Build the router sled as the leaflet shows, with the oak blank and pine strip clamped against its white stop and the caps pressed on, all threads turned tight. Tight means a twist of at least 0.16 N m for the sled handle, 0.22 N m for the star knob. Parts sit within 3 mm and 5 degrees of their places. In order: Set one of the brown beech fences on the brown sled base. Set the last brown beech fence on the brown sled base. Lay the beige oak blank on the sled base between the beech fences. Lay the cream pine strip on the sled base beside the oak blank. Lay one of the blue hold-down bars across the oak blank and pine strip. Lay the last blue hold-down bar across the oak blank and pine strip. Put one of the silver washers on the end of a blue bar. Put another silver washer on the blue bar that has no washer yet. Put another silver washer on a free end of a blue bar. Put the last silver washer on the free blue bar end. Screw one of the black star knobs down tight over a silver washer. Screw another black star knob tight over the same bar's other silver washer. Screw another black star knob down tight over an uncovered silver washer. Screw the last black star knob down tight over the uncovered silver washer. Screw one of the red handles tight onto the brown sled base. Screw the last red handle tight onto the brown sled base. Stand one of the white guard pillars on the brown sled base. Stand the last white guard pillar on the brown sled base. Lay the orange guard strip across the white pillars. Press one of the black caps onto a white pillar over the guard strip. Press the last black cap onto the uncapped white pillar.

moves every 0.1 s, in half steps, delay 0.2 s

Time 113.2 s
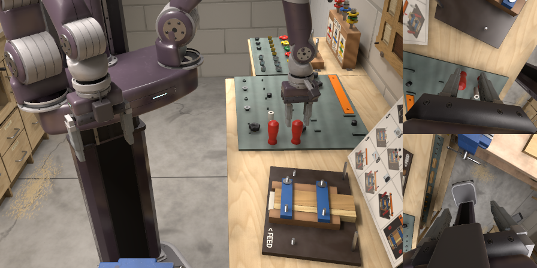C533 R445621426499600501415500447094e412514460 L562664518500600499400500498043e539540522

L475502609503502501500
L476506611
L475510609503502501500
L473512608
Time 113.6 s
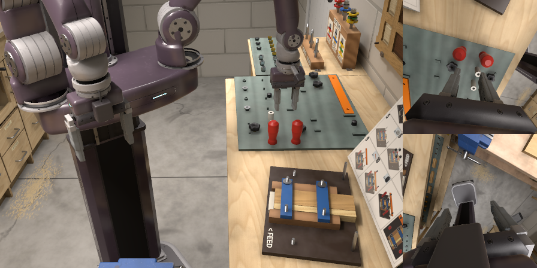C533 R445621426499600501415500447094e412514460 L557664541500600499400500499043e537540539

L473512608502502499500
L473512608502504499500
L471512609
L470514608503502501500
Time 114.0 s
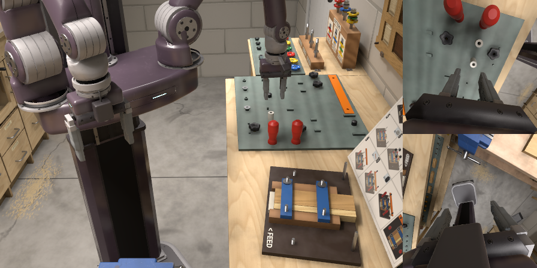C533 R445621426499600501415500447094e412514460 L552667564501600499400501501043e532544556

L470514608
L469514606503502501500
L469514606
L467514607503502501500
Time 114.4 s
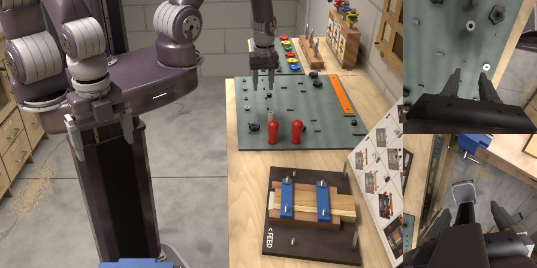C533 R444620426499600501415500447094e412514460 L546670587501600499400501502043e525549571

L468512604503502501500
L471512596503502501500
L473510583503502501500
L480506559
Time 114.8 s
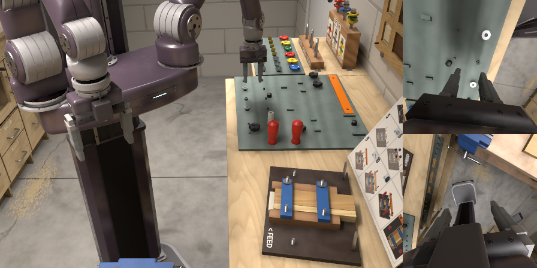C533 R444620426499600501415500447094e412514460 L539674609501600499400501504043e518556582

L486504537
L493502517
L497500504
hold
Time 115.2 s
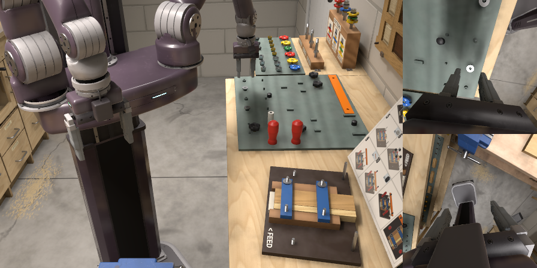C533 R444620426499600501415500447094e412514461 L536675621501600500400501505043e516561587

hold
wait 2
L500498496
L502498495
hold
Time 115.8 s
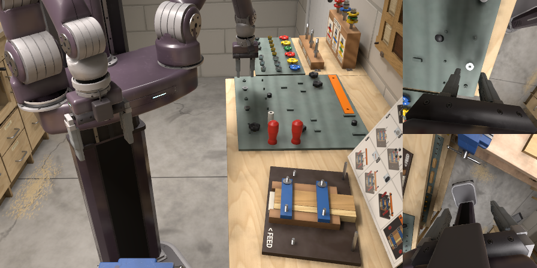C533 R444620426499600501415499447094e412514461 L536676621500600500400500505043e516560587

hold
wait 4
L499508498
L499520498498502501500
L497536499
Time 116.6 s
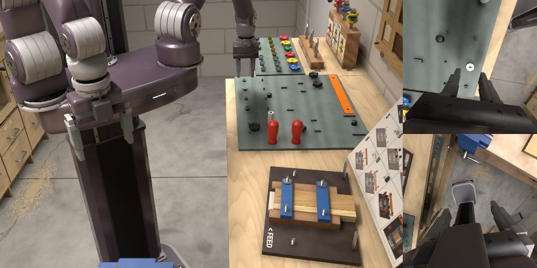C533 R444620426499600501415499447094e412514461 L536676621500600500400500505043e516561587

L497548499
L499546498
L498534496
L498522496
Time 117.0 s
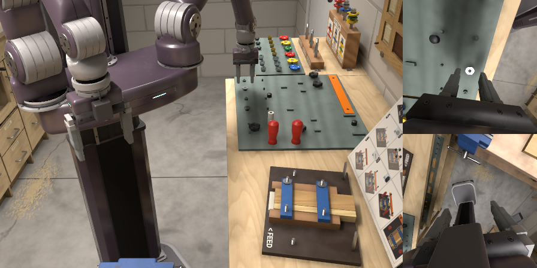C533 R444620426499600501415499447094e412514461 L536685621500600499400500506043e517569589

L499510498
hold
hold
L499498498501500502460
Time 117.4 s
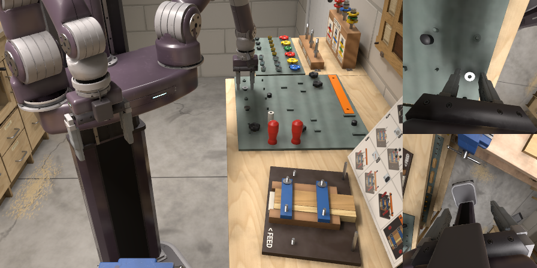C533 R444620426499600501415499447094e412514461 L536689621500600499400500506043e517572589

L499498498501500502460
L499498498500500500475
hold
L499498498
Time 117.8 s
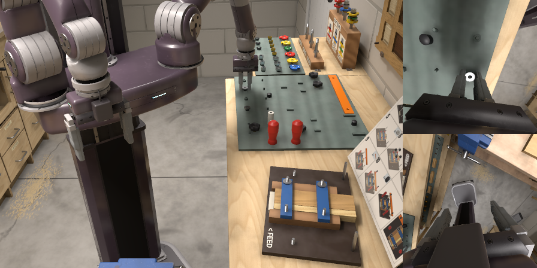C533 R444620426499600501415499447094e412514461 L536689621499600500400499506022e518572589

hold
hold
L499490498
L500478496
L501464490
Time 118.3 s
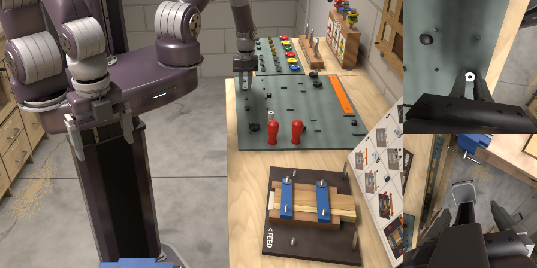C533 R444620426499600501415499447094e412514461 L536689621499600499400499506022e517572589

L505456479
L513458457
L520464432500498500500
L527472412
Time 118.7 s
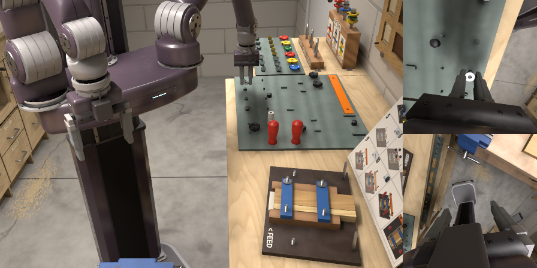C533 R444620426499600500415499447094e412514461 L537681616500600500400500506022e518563586

L533478398
L533482393497498499500
L532482391
L532482391
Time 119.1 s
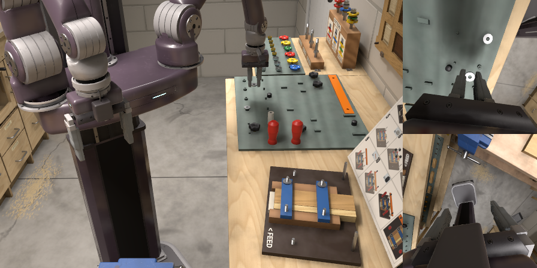C533 R444620426499600500415499447094e412514461 L544676596499600500400499504022e525554574

L529482391497498499500
L527480392
L527478392
L524478389498498501500
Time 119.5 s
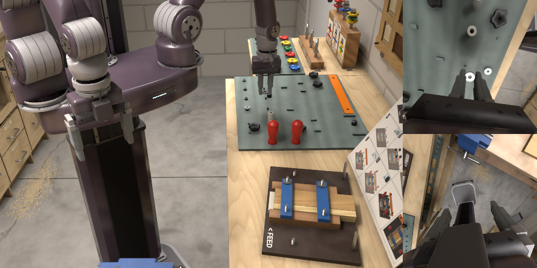C533 R444620426499600500415499447094e412514461 L550671573499600500400499503022e532548560

L521478388
L517478390497498499500
L516478391
L513482390497496499500
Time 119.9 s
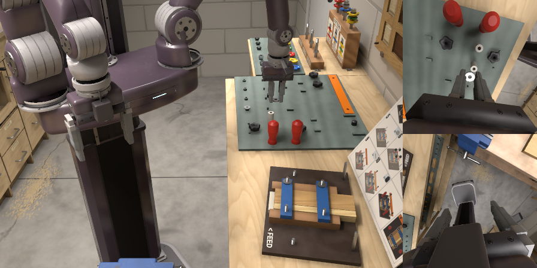C533 R445621426499600500415499447094e412514461 L555667549499600500400499502022e536542543

L509486388
L506492387
L499498386497498499500
L495502387
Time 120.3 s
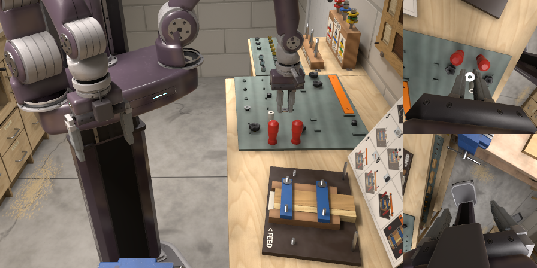C533 R445621426499600500415499447094e412514461 L557664526499600500400499500022e537540525

L490506387498498501500
L488508386498496501500
L486508387
L482508389
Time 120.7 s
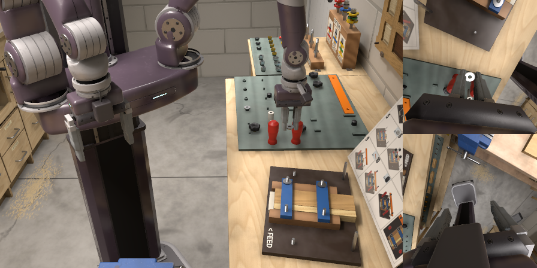C533 R445621426499600501415499447094e412514461 L556665501499600501400499498022e537541507

L478508389497498499500
L475510388
L475508388498498501500
L473508389498498501500
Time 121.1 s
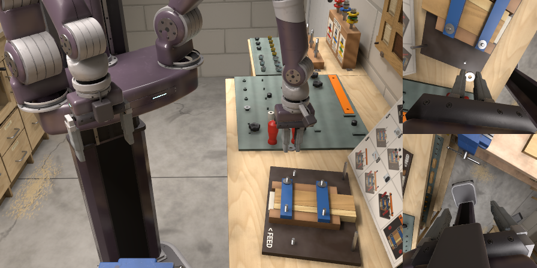C533 R445621425499600501415499447094e412514461 L552668477500600501400500497022e532544490

L472508390
L471508393497498499500
L473510396
L478514414498498501500
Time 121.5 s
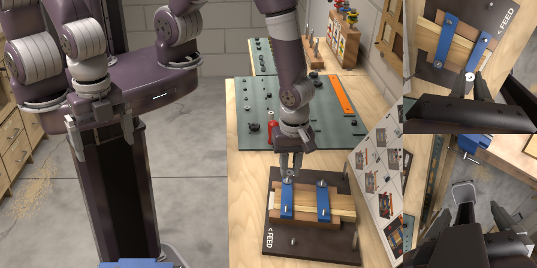C533 R445621425499600501415499447094e412514461 L546670454500600501400500495022e526549476

L482518437
L489518463
L496516484
hold
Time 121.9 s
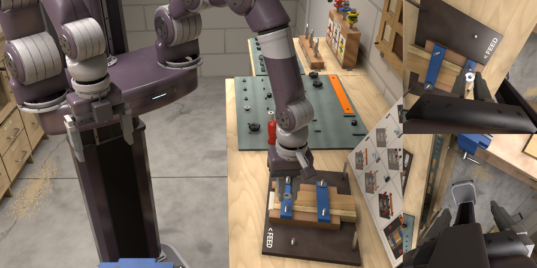C533 R444621425499600501415500447094e412514461 L543674440499600501400499494022e522555468

hold
L498498501
hold
hold
hold
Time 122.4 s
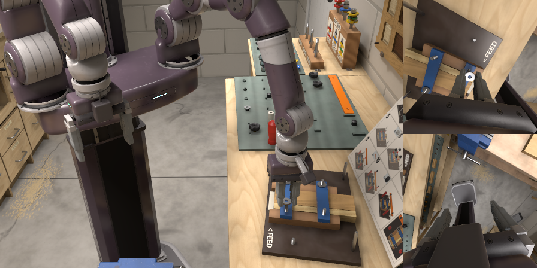C533 R444621425499600501415500447094e412514461 L542675439499600501400499494022e522557467

hold
L497498504
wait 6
L499500503
L502502504
L502506504
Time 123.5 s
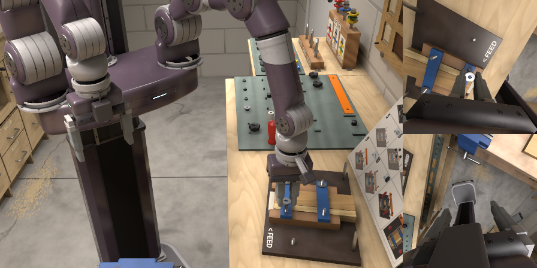C533 R444621425499600501415500447094e412514461 L542675439499600501400499494022e522557467

L502508504
L502510504
L499514503
L498512501
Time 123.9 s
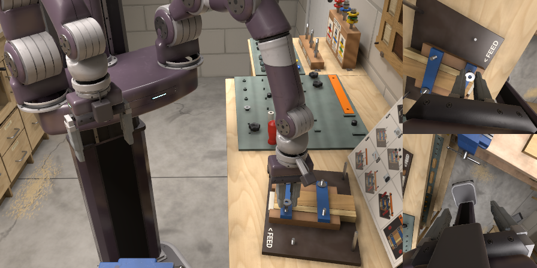C533 R444621425499600501415500447094e412514461 L543677440499600501400499494022e523558467

L498508501
L498504501
hold
hold
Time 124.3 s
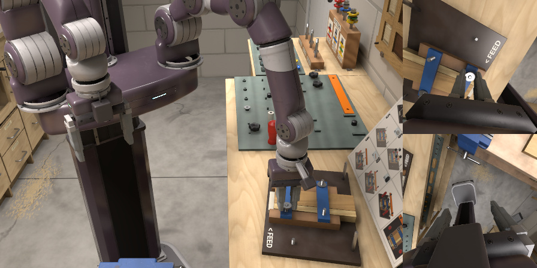C533 R444621425499600501415500447094e412514461 L543679440499600501400499494022e524560466

hold
L498504501
L498508501
L499510503
L499508503
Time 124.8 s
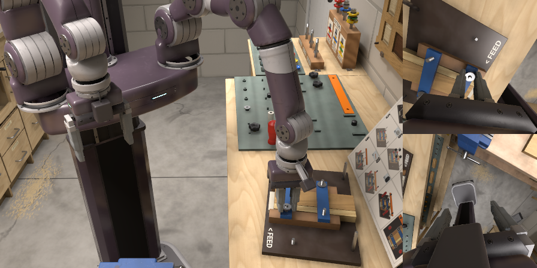C533 R444621425499600501415500447094e412514461 L543681440499600501400499494022e524561466

hold
hold
hold
L498498501502500499514
hold
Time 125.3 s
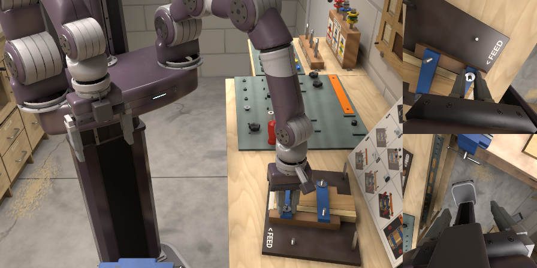C533 R444621425499600501415500447094e412514461 L543682440499600501400499494022e524562466

hold
hold
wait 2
L500490500
L499478503
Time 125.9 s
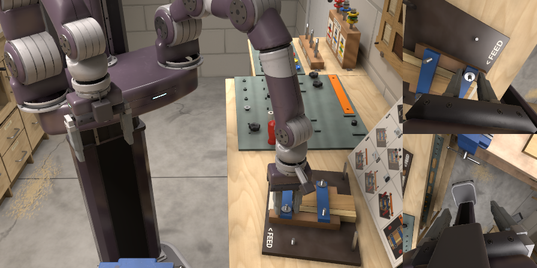C533 R444621425499600501415500447094e412514461 L543682440499600501400500494036e524562465

L499464507
L502456517
L510456535
L520464557500500500507
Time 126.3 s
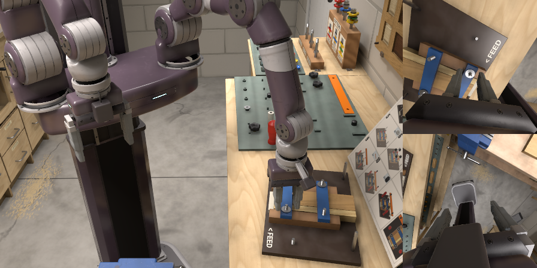C533 R444621425499600501415500447094e412514461 L543676441500600501400500494036e523556468

L528478580500502500500
L533488598500502500500
L536490603
L535490606500502500500
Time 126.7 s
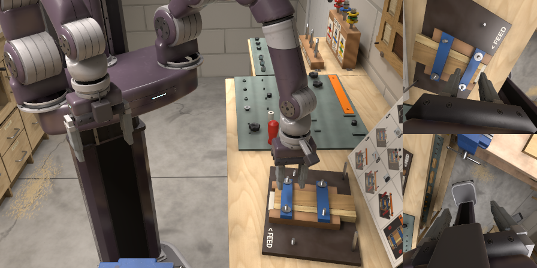C533 R444621425499600501415500447094e412514461 L548670455500600500400500495043e528549478

Re500502500 L534490607e538482561
L532490608502502499500
L531490606
L530490609502502499500
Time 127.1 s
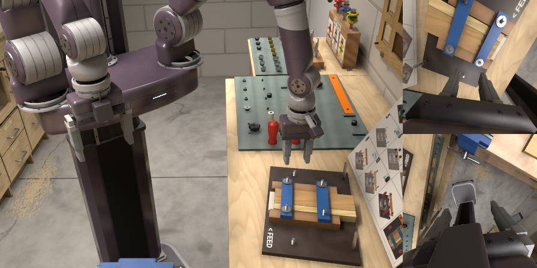C533 R445621425499600501415500447094e412514461 L556668477499600499400499497043e536545493

L527490608
L522488611502502499500
L513488611502504499500
L507490613
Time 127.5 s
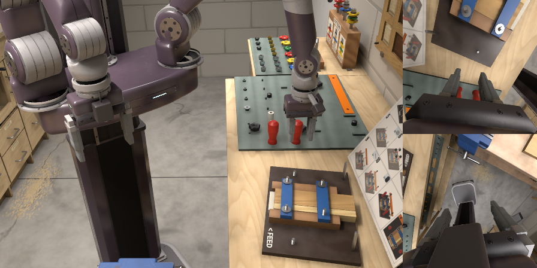C533 R445621426499600501415500447094e412514461 L563666500500600499400500498043e540542510

L497496611503502501500
L488498611504504500500
L477504608
L469510606502502499500
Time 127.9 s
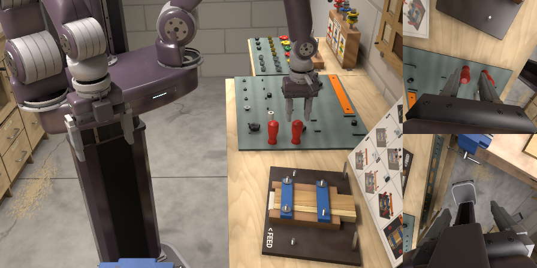C533 R445621426499600501415500447094e412514461 L564665524500600499400500500043e540541527

L460516602502504499500
L452520599
L446522598503502501500
L443522595
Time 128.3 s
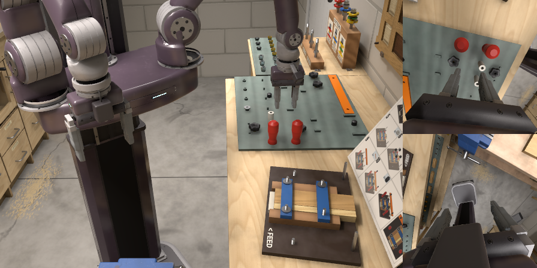C533 R445621426499600501415500447094e412514461 L557667547500600499400500503043e537543544

L439522593503502501500
L438520591
L440518583501502502500
L445514571
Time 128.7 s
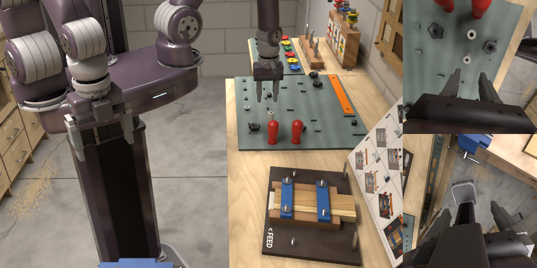C533 R445621426499600501415500447094e412514461 L545672567500600500400500504043e531547561

L460510552
L474506532
L488502516502500499500
hold
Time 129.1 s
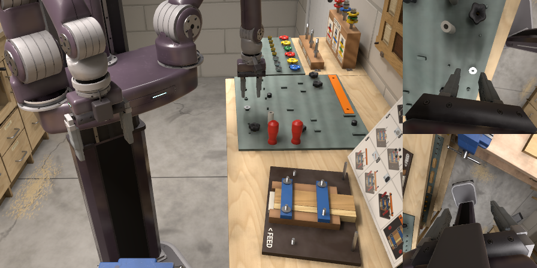C533 R444620426499600501415500447094e412514461 L535675580500600499400500505043e524549571

hold
hold
hold
hold
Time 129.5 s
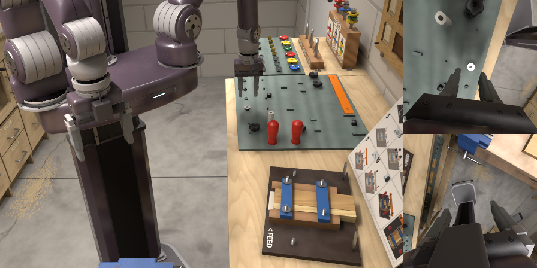C533 R444620426499600501415499447094e412514461 L534676582500600500400500505043e524550571

hold
L498498496
hold
hold
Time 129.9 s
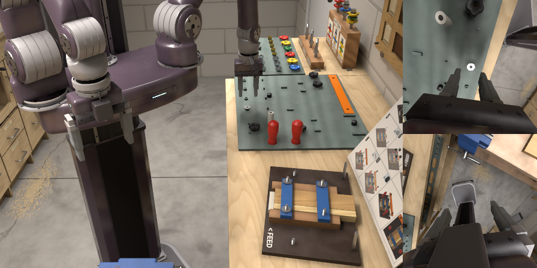C533 R444620426499600501415499447094e412514461 L534676581500600500400500505043e524550571

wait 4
L497510499
L497522499
L497536499
L495546498499500503500
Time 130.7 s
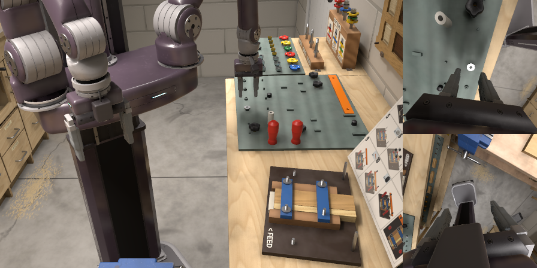C533 R444621426499600501415499447094e412514461 L534677581500600500400500505043e525552572

L495544498
L497534499
L499522498502500499500
L499512498
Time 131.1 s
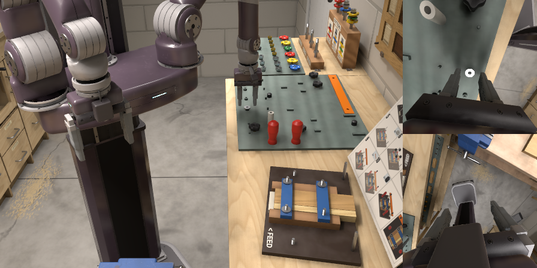C533 R445620426499600501415499447094e412514461 L533687581499600499400499505043e527561575

hold
hold
L499498498
L499498498500500500460
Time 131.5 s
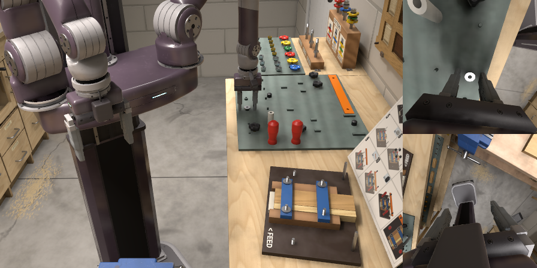C533 R444620426499600501415500447094e412514461 L534689581499600500400499505043e527563575

L499498498500500500460
L497498499500500500466
hold
hold
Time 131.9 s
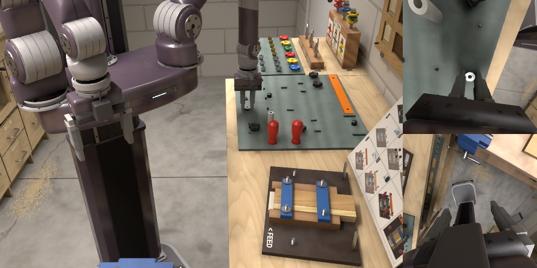C533 R444620426499600501415499447094e412514461 L534689581499600500400499505022e527563575

L499498498
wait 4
L499490498
L499480498
L502466492
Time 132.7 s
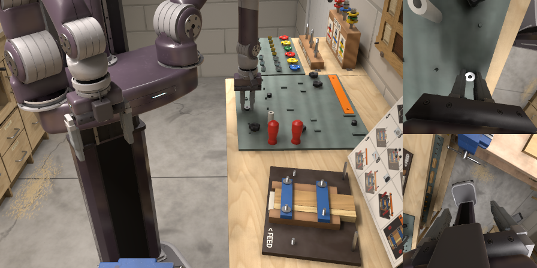C533 R444620426499600501415499447094e412514461 L534689582499600500400499505022e527562574

L510456485
L524452469
L537454450
L548460433500498500500
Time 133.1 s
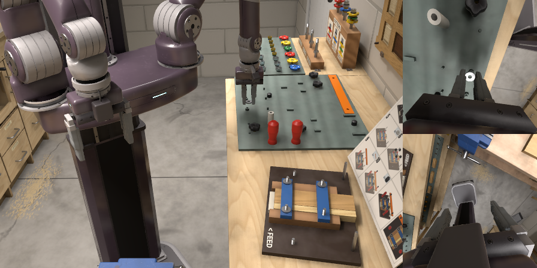C533 R444620426499600500415499447094e412514461 L536680578499600500400499505022e527554569

L556466419
L555470408
L551472406497498499500
L547472403
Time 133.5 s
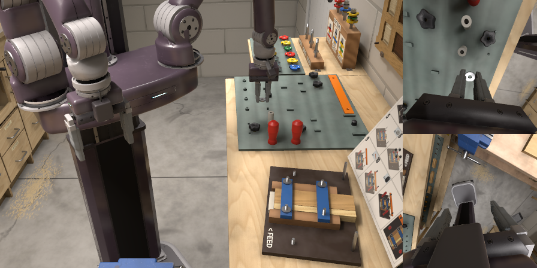C533 R445621426499600500415499447094e412514461 L548672562499600501400499504022e534547554

L542472402497498499500
L539474401
L535478397497498499500
L529484395
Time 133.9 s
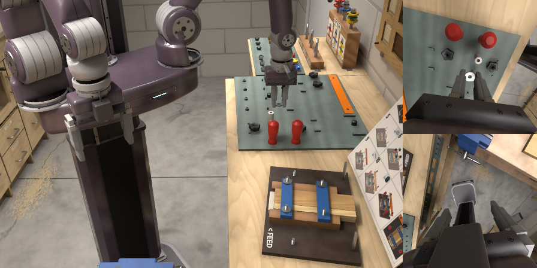C533 R445621426499600500415499447094e412514461 L557667542499600500400499502022e538542537

L525490395497496499500
L521496393
L517500390
L513504390500498500500
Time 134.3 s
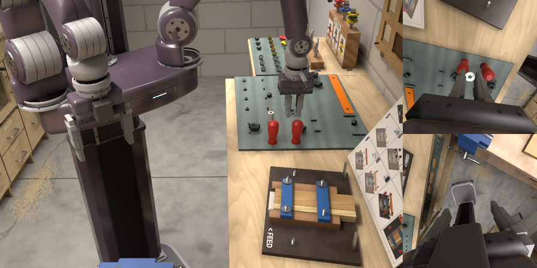C533 R445621426499600501415499447094e412514461 L563665519499600500400499500022e540541520

L509506392
L507506391497498499500
L504508391497498499500
L502508392497498499500
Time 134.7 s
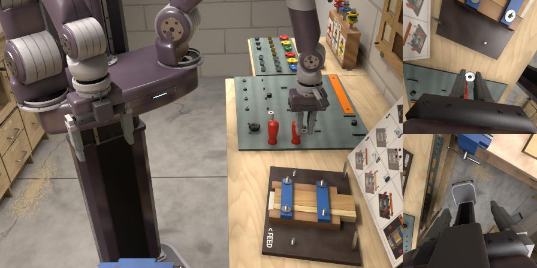C533 R445621426499600501415499447094e412514461 L566666496499600501400499499022e540544504

L499508391497498499500
L497508390
L495506391497498499500
L493506392498496501500
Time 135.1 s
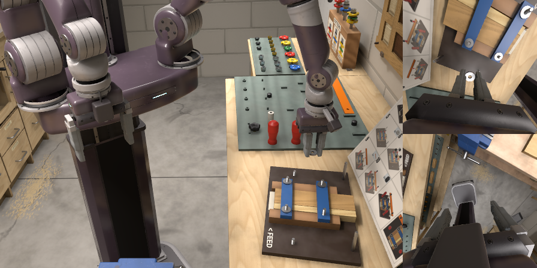C533 R445621425499600501415499447094e412514461 L566668472499600501400499498022e538550489

L493508392
L492510395499498498500
L494512401
L494516419
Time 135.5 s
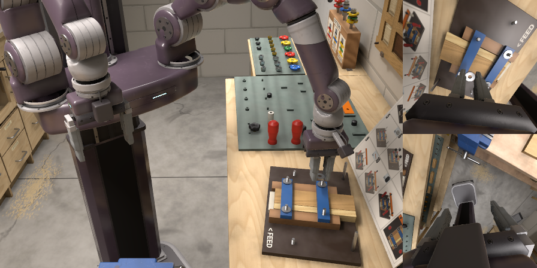C533 R445621425499600501415499447094e412514461 L565670449499600502400499495022e534557476

L495520441
L495520466498498501500
L498516488
L499508498
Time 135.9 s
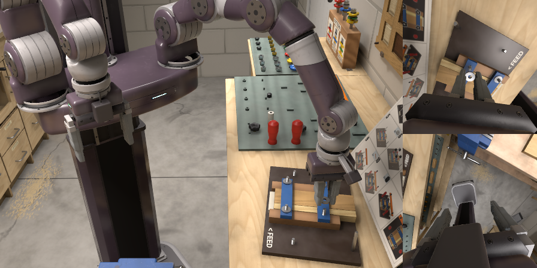C533 R444621425499600501415500447094e412514461 L564674435499600502400499495022e532566469

hold
hold
hold
hold
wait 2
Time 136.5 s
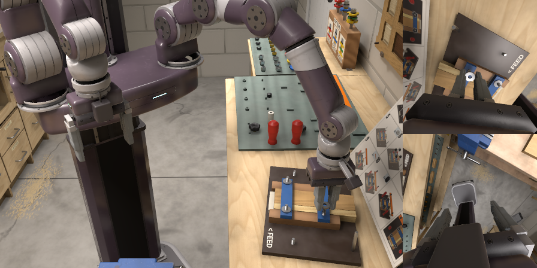C533 R444621425499600501415500447094e412514461 L565676435499600501400499494022e533567469

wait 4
L499498503
L499500503499500498500
L499502503
L499506503
L499510503
L499512503
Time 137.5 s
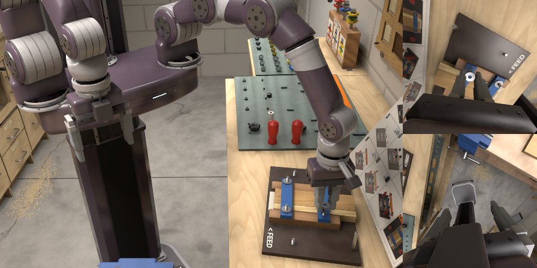C533 R444621425499600501415500447094e412514461 L565676435500600501400500494022e533567469

L498510501
L498508501
L498504501
hold
